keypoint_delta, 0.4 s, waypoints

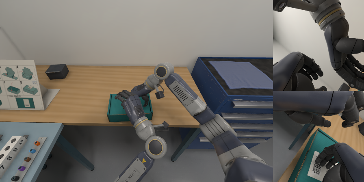R 12 480 378, 5 100 0, -100 5 2, 47, tips 15 15 124, 21 77 125, 4 78 126, -12 79 122, -27 80 109. L -60 391 336, -65 43 62, 1 83 -56, 22, tips 15 -28 124, 21 -65 125, 4 -65 125, -12 -66 122, -28 -67 109. Base. Camera 582, 0 70 71, 100 0 0

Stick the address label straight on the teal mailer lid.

R500521499505499498496499498t500500500i500500500m499500500r500500500l500500500 L500501501499503497499496502t500500500i500500500m500500500r500500500l500500500 B500500500
